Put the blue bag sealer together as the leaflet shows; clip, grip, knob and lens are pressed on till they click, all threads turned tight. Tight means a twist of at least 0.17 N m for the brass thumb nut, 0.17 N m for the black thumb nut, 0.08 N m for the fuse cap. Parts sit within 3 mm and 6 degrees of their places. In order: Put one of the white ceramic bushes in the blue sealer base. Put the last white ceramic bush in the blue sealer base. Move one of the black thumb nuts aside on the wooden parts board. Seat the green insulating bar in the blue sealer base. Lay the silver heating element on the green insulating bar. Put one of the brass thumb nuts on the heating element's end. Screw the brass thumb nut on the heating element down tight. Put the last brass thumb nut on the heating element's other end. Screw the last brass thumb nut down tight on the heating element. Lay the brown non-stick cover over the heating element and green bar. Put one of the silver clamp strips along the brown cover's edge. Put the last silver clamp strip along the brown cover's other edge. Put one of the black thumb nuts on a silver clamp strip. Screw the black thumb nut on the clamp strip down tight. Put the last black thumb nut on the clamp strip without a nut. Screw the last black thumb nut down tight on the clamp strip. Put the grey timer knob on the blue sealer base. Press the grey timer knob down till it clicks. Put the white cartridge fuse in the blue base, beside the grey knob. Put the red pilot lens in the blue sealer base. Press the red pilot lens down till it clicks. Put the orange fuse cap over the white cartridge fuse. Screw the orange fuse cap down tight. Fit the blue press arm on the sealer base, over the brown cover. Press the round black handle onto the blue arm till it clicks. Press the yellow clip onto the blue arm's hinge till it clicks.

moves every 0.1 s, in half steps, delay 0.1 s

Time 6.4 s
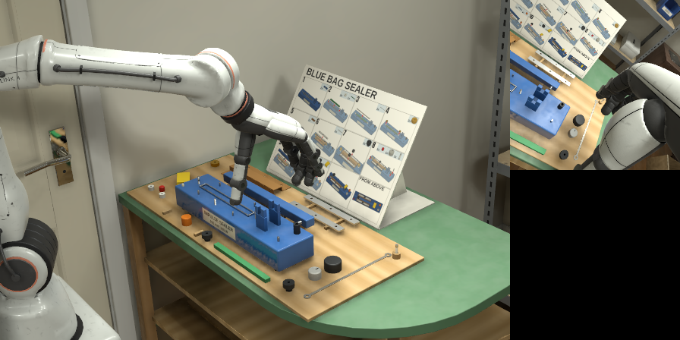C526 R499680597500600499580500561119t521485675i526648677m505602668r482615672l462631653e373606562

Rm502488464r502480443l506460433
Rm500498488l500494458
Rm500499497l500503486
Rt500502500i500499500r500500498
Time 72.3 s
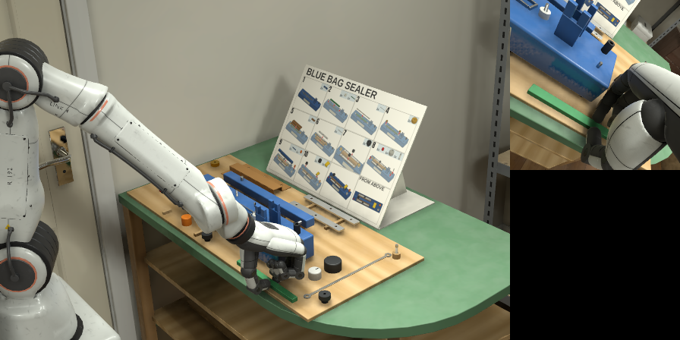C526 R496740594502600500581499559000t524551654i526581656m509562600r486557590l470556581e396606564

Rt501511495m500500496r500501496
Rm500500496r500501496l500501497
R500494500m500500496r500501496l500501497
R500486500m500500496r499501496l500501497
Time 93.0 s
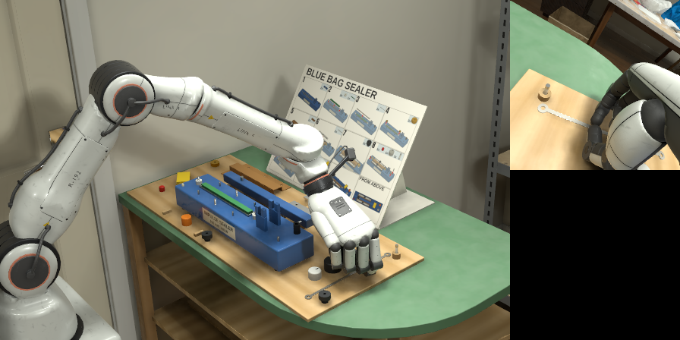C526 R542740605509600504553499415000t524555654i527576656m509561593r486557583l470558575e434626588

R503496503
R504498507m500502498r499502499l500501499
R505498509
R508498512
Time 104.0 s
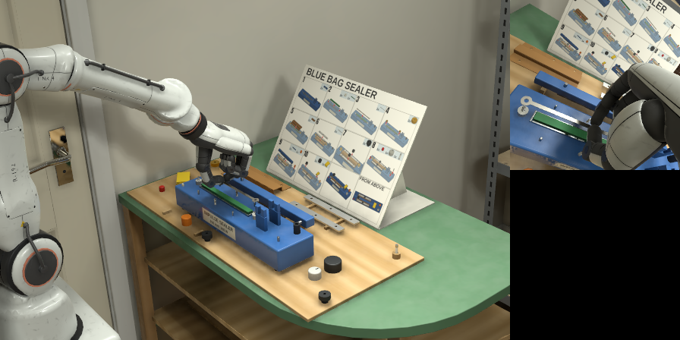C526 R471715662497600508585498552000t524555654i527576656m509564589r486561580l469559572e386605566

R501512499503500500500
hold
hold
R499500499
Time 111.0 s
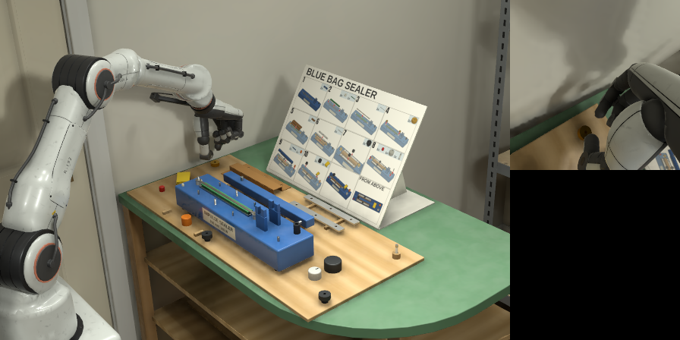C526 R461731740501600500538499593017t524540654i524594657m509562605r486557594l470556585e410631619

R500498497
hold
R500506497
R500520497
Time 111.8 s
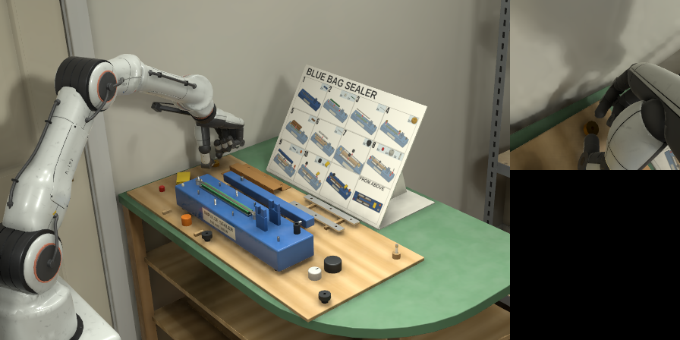C526 R461737739501600501538499593017t524540654i524594657m509562605r486557594l470556585e411632620

R501508499503498500500
R501506499
R500504497500500500500
hold
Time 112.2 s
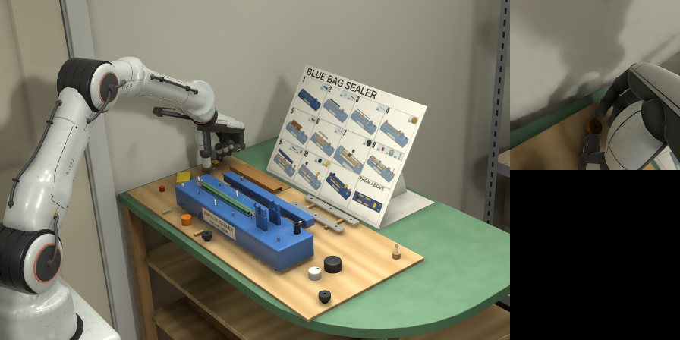C526 R461739740501600502537498593017t524540654i524594656m509562605r486557594l470556585e411633621

hold
Rt500506500i500497500
Rt500508500i500495500
Rt500506500
Rt500497500i500495500
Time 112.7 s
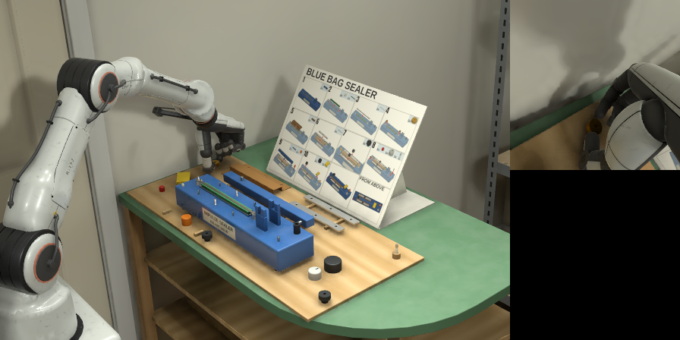C526 R461739740501600502537498593012t524544654i524592656m509562605r486557594l470556585e411633621

Ri500495500
hold
Ri500495500
Ri500495500
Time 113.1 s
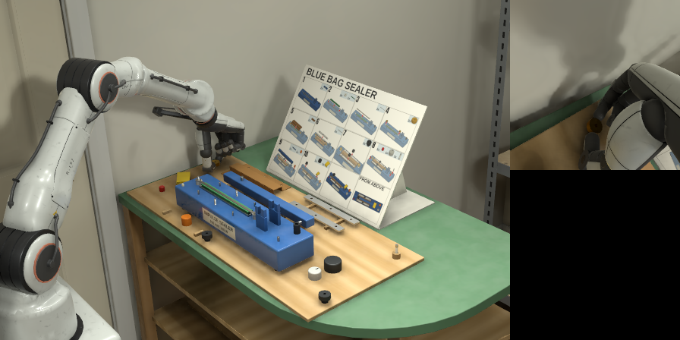C526 R461739740501600502537498593012t524542654i525588657m509562605r486557594l470556585e411633621

hold
Ri500495500
Ri500498500
Rt500504499i500498499m500500499r500500499l500500499
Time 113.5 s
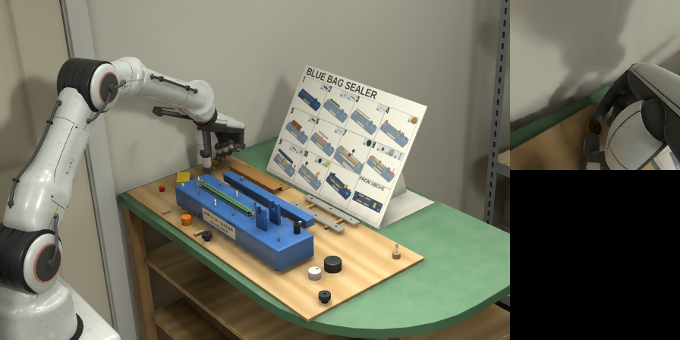C526 R461739740501600502537498593011t524541655i525584657m509562605r486557594l470556585e411633621

Rt501507499i501497498m500500496r500500496l500500497
Rt501507498i501496497m500499495l501500496
Rt501506498i501495498m500500495r500500496l501501496
Rm500500495r500500496l501501496
Rm500500496r500500496
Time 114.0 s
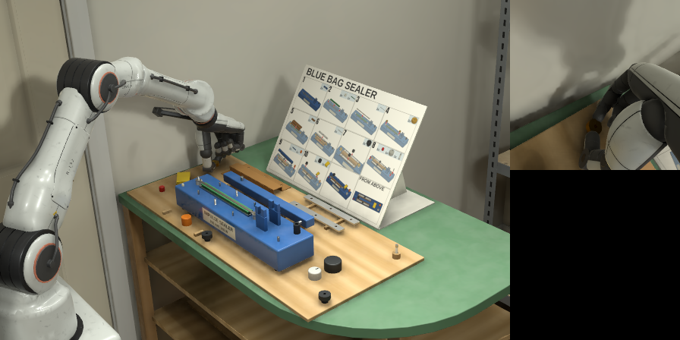C526 R461739740501600501537498593008t524544654i526584656m509562599r486557589l470557580e411633621

Rt500505499m500500496r500501496l500501497
Rm500500496r500501496l500501497
Rm500500496r500501496l500501497
R500492497m500500496r499501496l500501497
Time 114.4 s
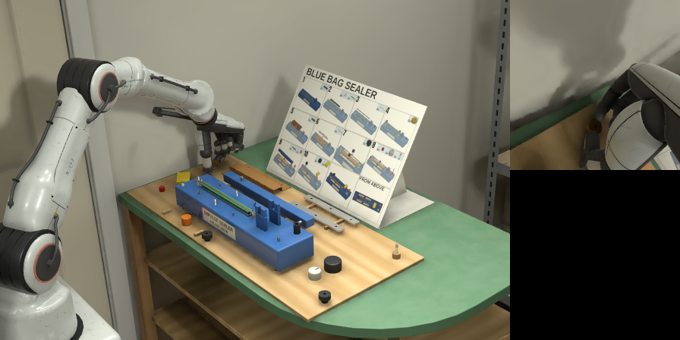C526 R461739740501600501537498593008t524544654i526584656m509562594r486557585l470558576e411633621

R499482496
R499466487m500502498r499502498l500501498
R496448473500504500500
R494436448500508500500
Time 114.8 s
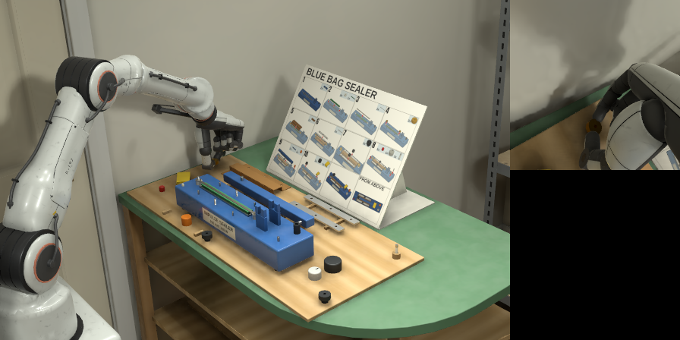C526 R461736739501600501537498593008t524544654i526584656m509563590r486558581l469559573e411631620

R492430428500510500500m500501499r500502499
R491432406500512500500
R490440394500514500500
R489456389497514500500
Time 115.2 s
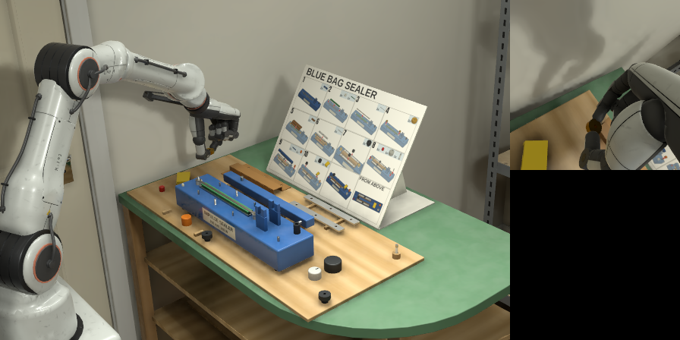C526 R459723724502600502544497590009t524544655i526584656m509564589r486560580l469559572e405619606

R487472391496514501500
R489486392496514501500
R491494392497514500500
R491498409497512500500
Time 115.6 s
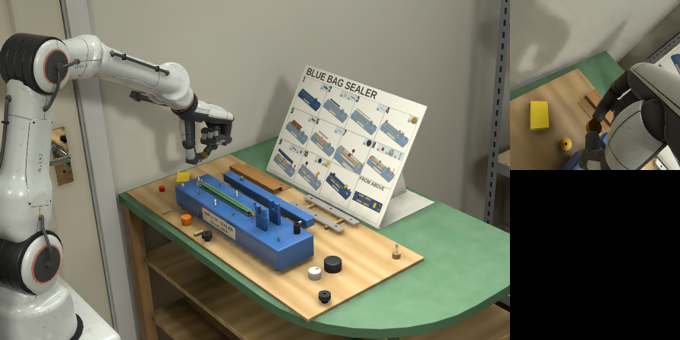C526 R457716701502600503553497584009t524544655i526584656m509565589r486561580l469559572e396610587

R492500428496510501500
R495500455496506501500
R499502476
R499508490499502501500
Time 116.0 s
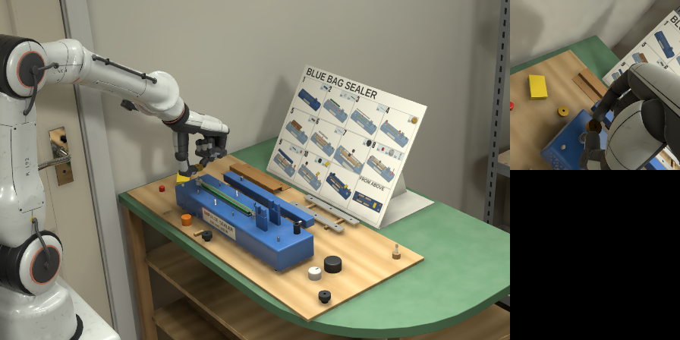C526 R455716686502600502559497580009t524544655i526584656m509565589r486561580l469559572e391607576

R499512496
R499508499
hold
hold
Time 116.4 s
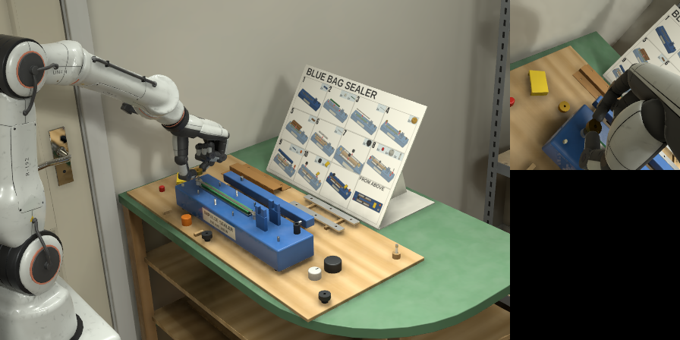C526 R455718685502600502560498580009t524544655i526584656m509565589r486561580l469559572e391607576

R502500496
R502502496
hold
hold
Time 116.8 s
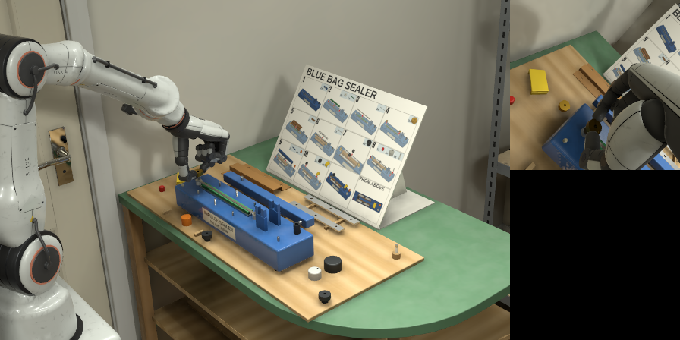C526 R455719684502600501560498580009t524544655i526584656m509565589r486561580l469559572e391607576

hold
R500500497
R500504497
R500504497
R499502499
R499500499
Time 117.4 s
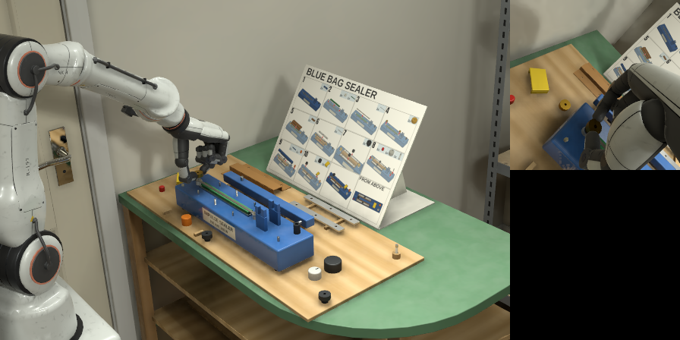C526 R455720684502600502560498580009t524544655i526584656m509565589r486561580l469559572e391607576

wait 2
R500498497
R500500497
R500502497
R500504497
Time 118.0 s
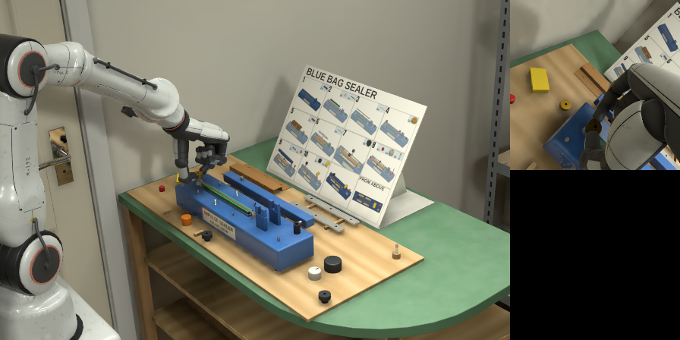C526 R455720684502600502560498580009t524544655i526584656m509565589r486561580l469559572e391607576

hold
R500500497
R500500497499500499500
hold
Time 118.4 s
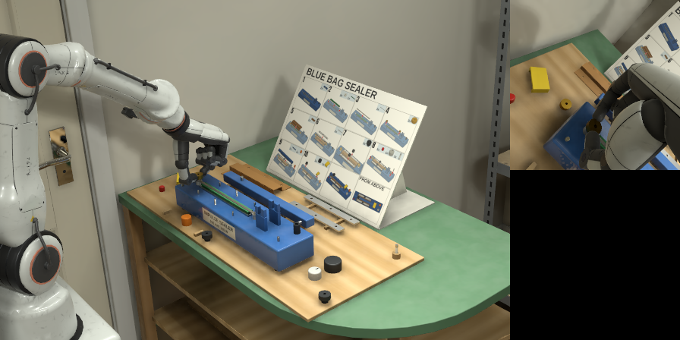C526 R455721684502600502560498580009t524544655i526584657m509565589r486561580l469559572e391607577

hold
Rt501504499i501496499
Rt500501500i500499500
Rt500499500i500501500
Rt500499500
Rt500498500i500502500
Rt500497500i500502500
Rt500495500i499504500
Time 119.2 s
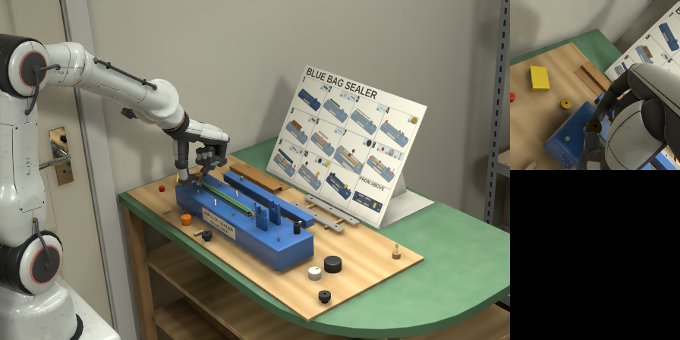C526 R455721684502600501560498580011t524543655i526586657m509565589r486561580l469559572e391607577

Rt500498500i499504500m500500501r500500501l500500501
Rt500501500i499504500m500499507r500498506l500500504
Rm500499508r500498505l500499505
Rm500500508r500498509l501498505
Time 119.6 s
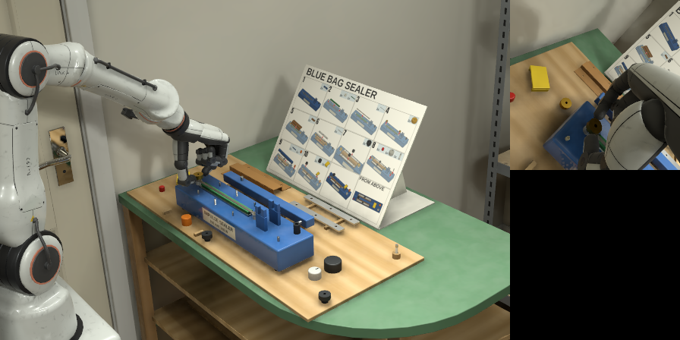C526 R455721684502600501560498580016t524540655i524591657m509564593r486559584l469559575e391607577

R497502497m500499508l502496506
R497504497501500501500m500499507r500499507
R497504497m499499505r500500503l501498504
Rr500500502
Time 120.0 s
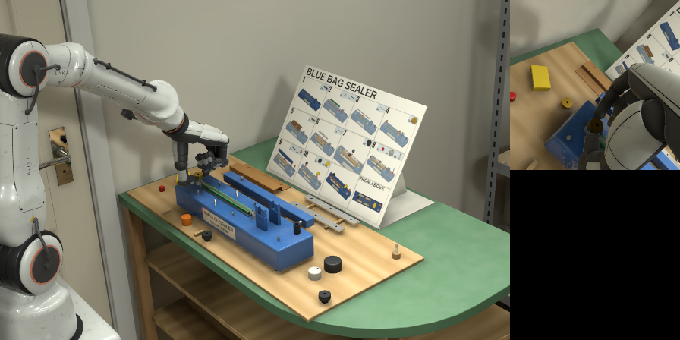C526 R455722684502600501560498580015t524541655i524592657m509562603r486557592l470555582e391607577

Rm500500502r500500501l500500502
hold
Rt500503500i500497500m500500501l500501501
Rt500505500i501494500
hold
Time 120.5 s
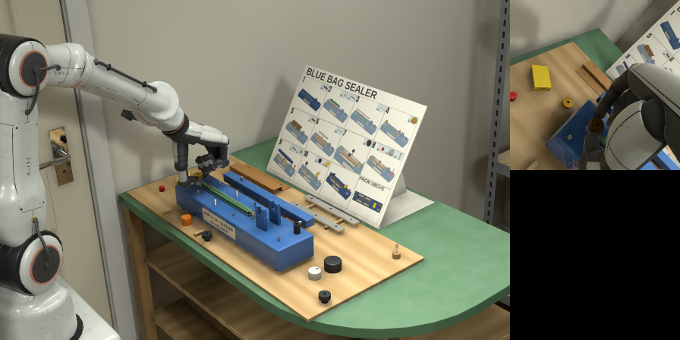C526 R455722684502600501560498580012t524543655i524591657m509562605r486557593l470555584e391607577

Rt500503500i501494499
Rt500498500i500499499
Rt500500499i500497498m500500499r500500499l500500499
Rt501503498i501495498m500499495r500500496l501500496
Ri501495498l501501496
Rt501505499i501494498m500500495r500500496l501501496
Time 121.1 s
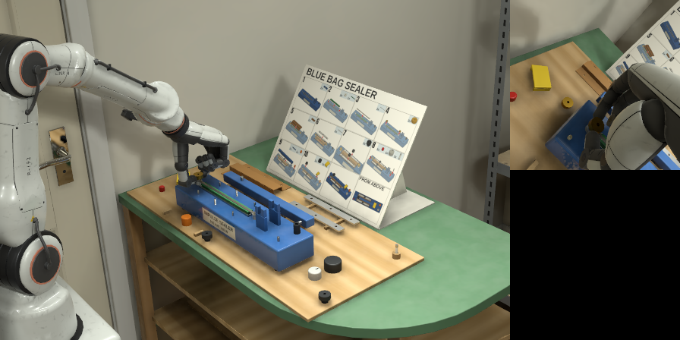C526 R455722684502600501560498580007t524545654i526586656m509561602r486557591l470556582e392607577

Rm500500495r500500496l501501496
Rt500504499r500500496
Rm500500496r500501496l500501497
Rm500500496r500501496l500501497
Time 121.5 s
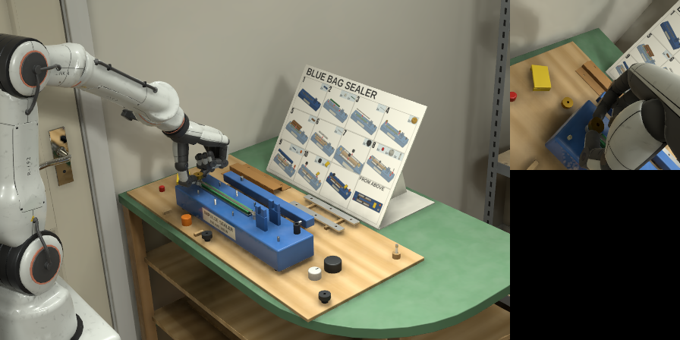C526 R455722684501600501560498580007t525546654i526585657m509561597r486557586l470557578e392607577

Rm500500496r500501496l500501497
Rm500501496r499501496l500501497
hold
Rm500502498r499502498l500501498
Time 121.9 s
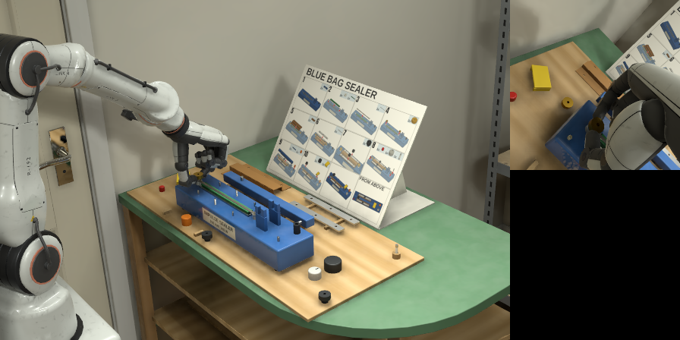C526 R455722684501600501560498580007t524546654i525585657m509562592r486558582l470558574e392607577

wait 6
Rt500502499i500498499m500500502r500500501l500500501
Rt500496500i500504500m500500503r500499503l500499502
Rt498495500i502505500m500499504r500499504l501499503
Rt493497500i507502500m500499504l501499503
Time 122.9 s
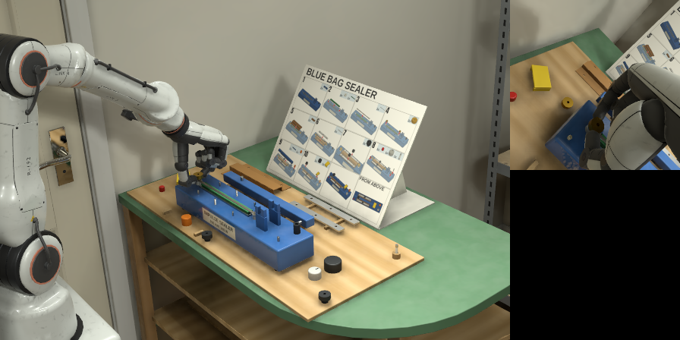C526 R455722684501600501560498580009t524545654i525587657m509564592r486559581l468559573e391607577

Rt487502500i512498500m500500503r500500503
Rt485507500i513494500m500500503l501500502
Rt490508500i508493500r500499502
Rt498507499i502493499m500500502r500499502l501500502
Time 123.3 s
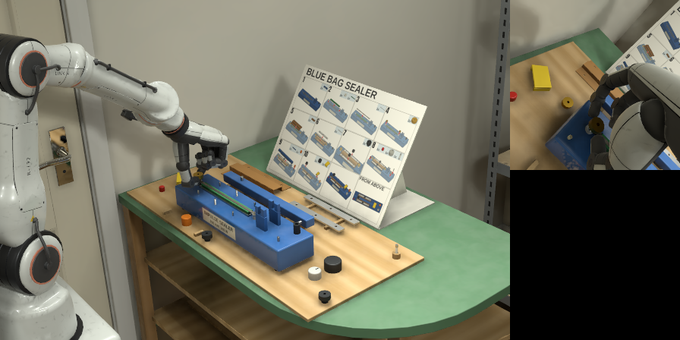C526 R455722684502600501560498580009t511545654i538587657m509563596r486559585l469558576e391607577

Rt504508499i497492498
Rt506508499i495492498r500500501
Rt506504499i496495498m500500501r500500501
Rt506503499i496496498
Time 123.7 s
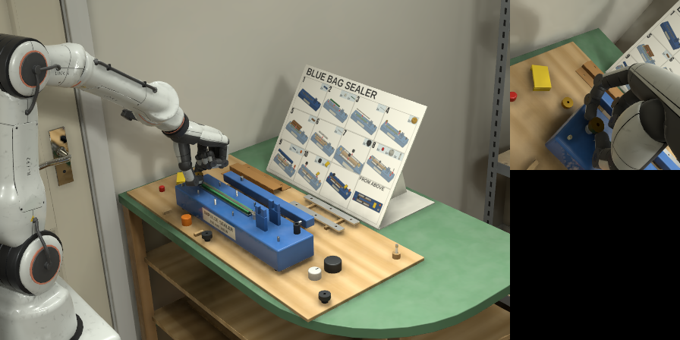C526 R455722684502600501560498580000t510553654i539579657m509563598r486558587l470558578e391607577

Rt507502498i495497497
Rt508502498i494497497m500500501l500500501
Rt509502498i493497497
R500498497t510503498i493497497r500500501
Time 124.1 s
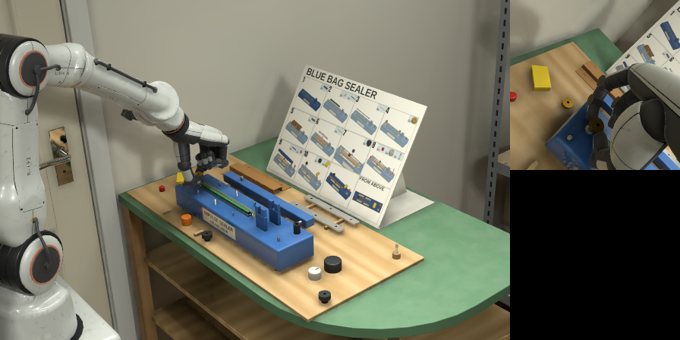C526 R455722684502600501560498580001t513550654i536582657m509563599r486558588l469558579e391607577

Rt511504498i494496497
Rt509505497i495495497
Rt508506498
Rt504499500i499501500
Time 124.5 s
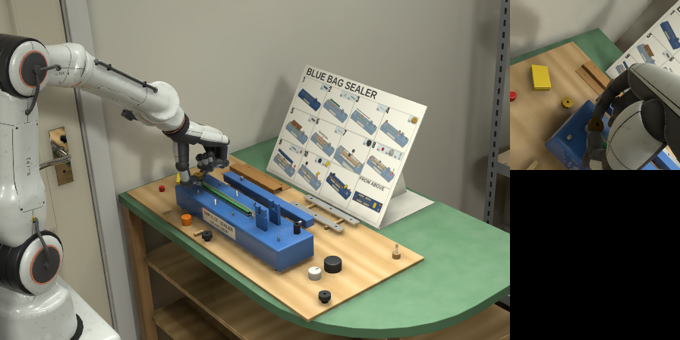C526 R455722684501600501560498580007t522546654i527586657m509563599r486558589l469558579e392607577

Rt502496500i499504500
Rt500495500i499504500
Rt495497500i503503500
Rt488501500i510499500
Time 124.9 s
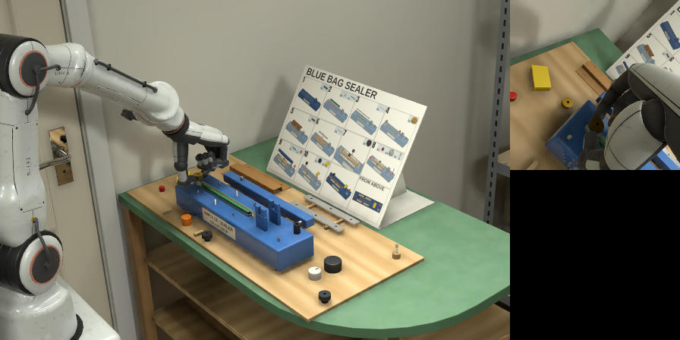C526 R455722684501600501560498580012t526542654i525589657m509563599r486558589l469558579e391607577

Rt484505500i515495500
Rt486507500i512493500
Rt494507499i506493499
Rt501508499i499493498
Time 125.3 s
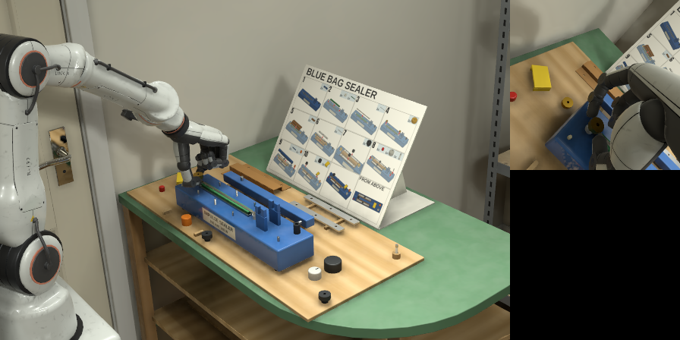C526 R455722684502600501560498580005t508547655i541584657m509563599r486558589l469558579e391607577

Rt506509498i495492497
Rt507506499
Rt506504499i496495498
Rt507503499i496496498
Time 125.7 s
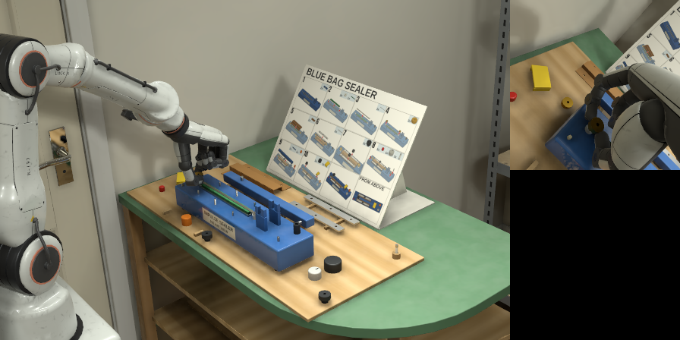C526 R455722684502600501560498580000t510552654i539580656m509563599r486558589l469558579e391607577

Rt507502499i494496498
Rt509502498i493497497
Rt510502498i493497497
Rt511504497i493496497
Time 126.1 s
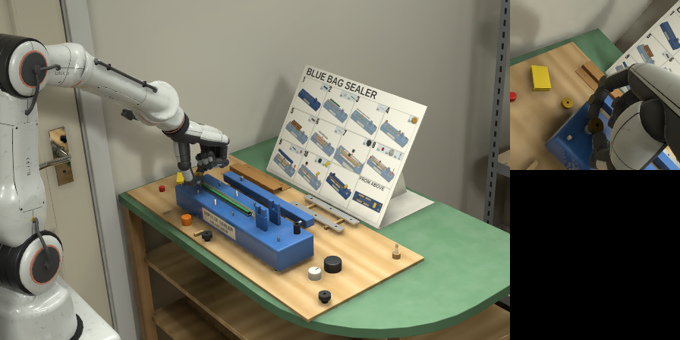C526 R455722684502600501560498580003t513549655i534583657m509563599r486558589l469558579e391607577

Rt511505497i495495497
Ri497494497
Rt505500500i498500500
Rt504497500i499502500
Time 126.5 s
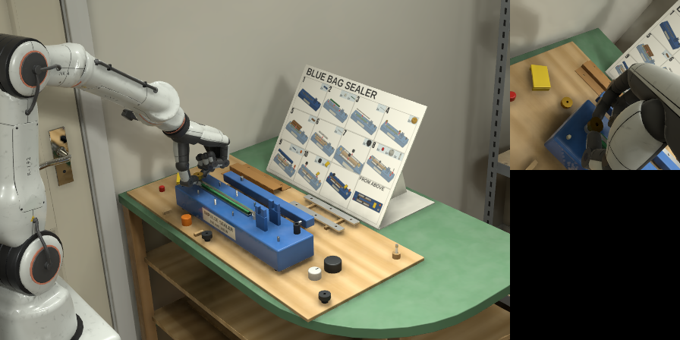C526 R455722684501600501560498580007t523546654i526586657m509563599r486558589l469558579e392607577

Rt503496500i499504500
Rt499497499i502503499
Rt491499499i508501499
Rt484503500i513496500
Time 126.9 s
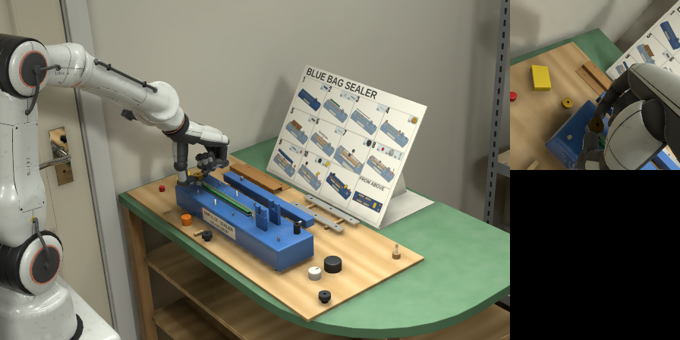C526 R455722684501600501560498580013t526542654i525590657m509563599r486558589l469558579e391607577

Rt484507500i514493500
Rt491508500i508493500
Rt499508500i501493499
Rt504508499i496492498
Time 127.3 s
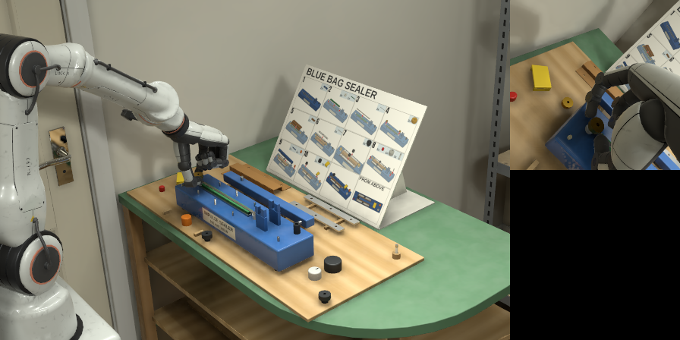C526 R455722684502600501560498580004t508548654i541584657m509563599r486558589l469558579e391607577

Rt506508499i495492498
Rt506505499i495494498
Rt507504498i495495497
Rt508503498i494496497
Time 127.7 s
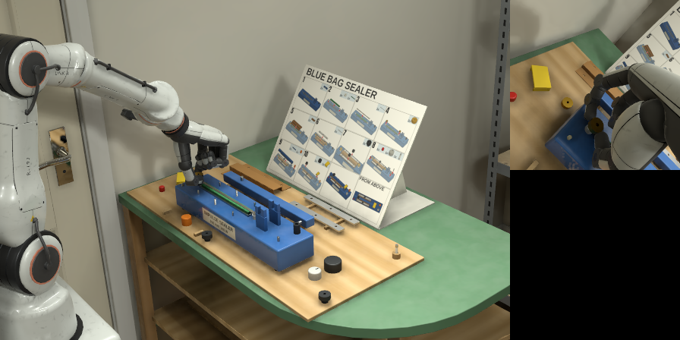C526 R455722684502600501560498580000t510552655i539581658m509563599r486558589l469558579e391607577

Rt509503498i494496497
Rt510503497i493496496
Rt510504497i493496496
Rt510505497i493495496
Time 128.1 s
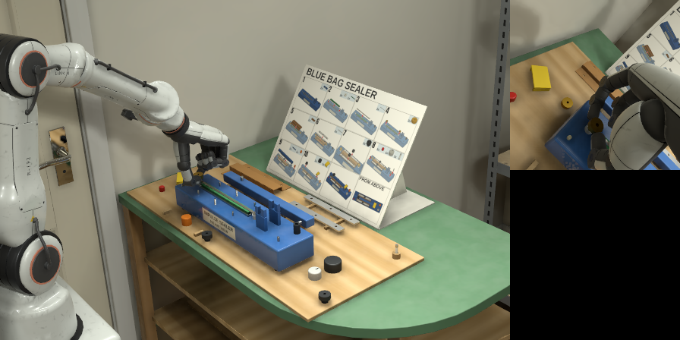C526 R455722684502600501560498580004t516548655i533584658m509563599r486558589l469558579e391607577

Rt509505497
Ri498494498
Rt503498500i499501500
Rt501495500i499504500
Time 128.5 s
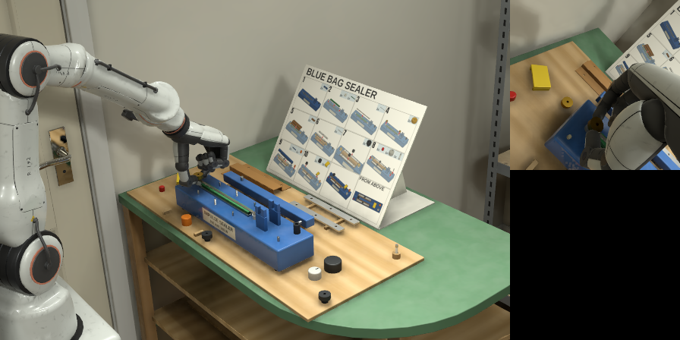C526 R455722684501600501560498580007t525546654i525586657m509563599r486558589l469558579e392607577

Rt500495500i500504499
Rt494497500i505502499
Rt487502500i511499500
Rt484506500i515495500
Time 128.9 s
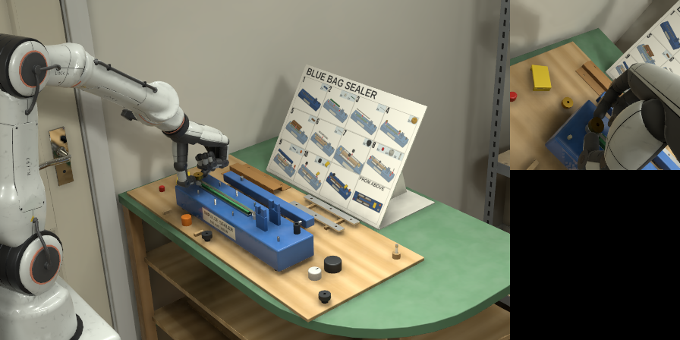C526 R455722684502600501560498580014t524541654i526590656m509563599r486558589l469558579e391607577

Rt488508500i511493500
Rt495507500i504493500
Rt502508499i497492499
Rt506508499i495492498
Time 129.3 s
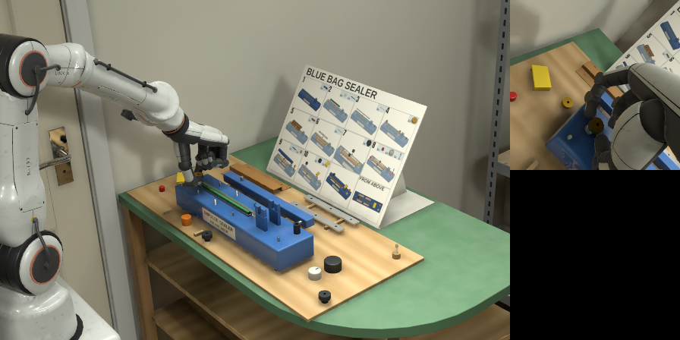C526 R455722684502600501560498580001t508550654i541582657m509563599r486558589l469558579e391607577

Rt507505499i496494498
Ri496496498
Rt506502498i495496497
Rt508502498i494497497
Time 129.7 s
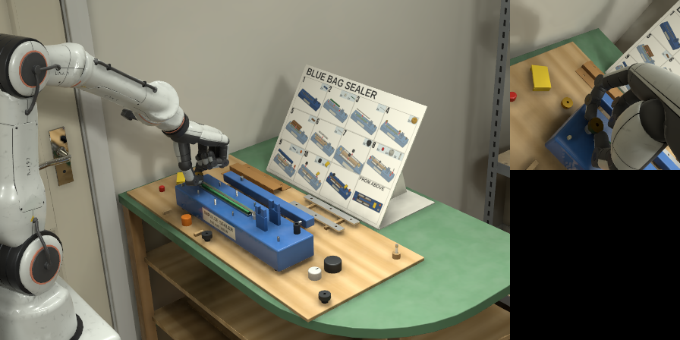C526 R455722684502600501560498580000t511552654i539580657m509563599r486558589l469558579e391607577

Rt509502498i494497497
Rt510503498i493497497
Rt510504498i493496497
Rt510505498i495495497
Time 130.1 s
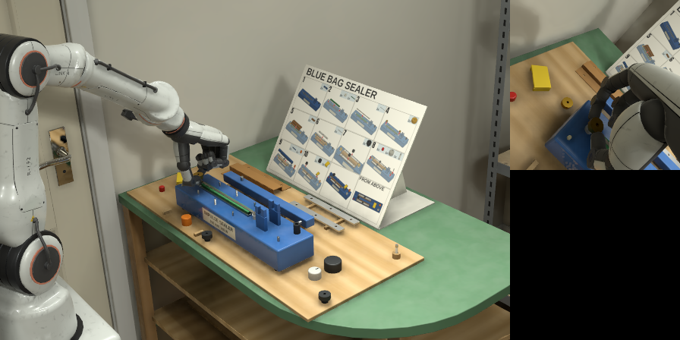C526 R455722684501600501560498580004t517548655i532584657m509563599r486558589l469558579e392607577

Rt508506497i497494497
Rt505499500i499500500
Rt503496500i499503500
Rt501495500i499505500
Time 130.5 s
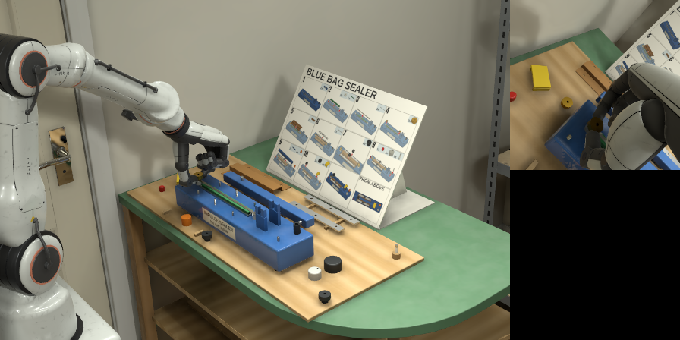C526 R455722684501600501560498580008t525546655i525586657m509563599r486558589l469558579e391607577

Rt496497499i502503499
Rt490500499i509500499
Rt484505500i514495500
Rt485507500i513493500
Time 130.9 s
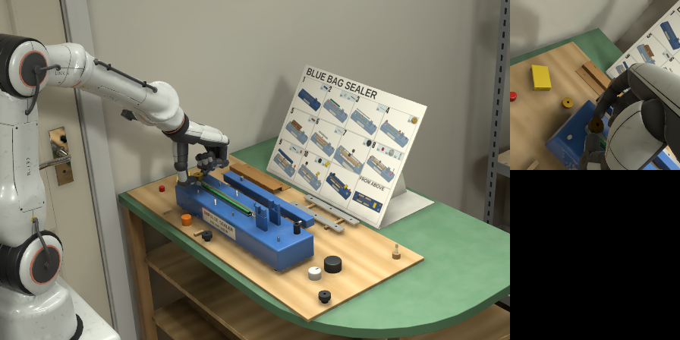C526 R455722684502600501560498580013t519542654i531589657m509563599r486558589l469558579e391607577

Rt492507500i507493500
Rt500507500i500493499
Rt506508499i496492498
Rt506508498i495493497
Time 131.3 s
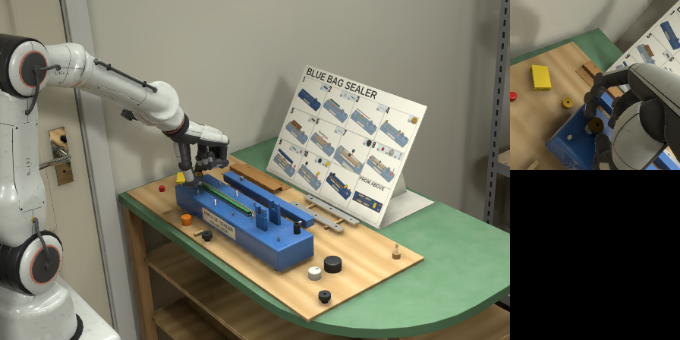C526 R455722684502600501560498580001t508550654i541581657m509563599r486558589l469558579e391607577

Rt506504499i496495498
Rt506503499i495496498
Rt507502498i494497497
Rt509502498i494497497
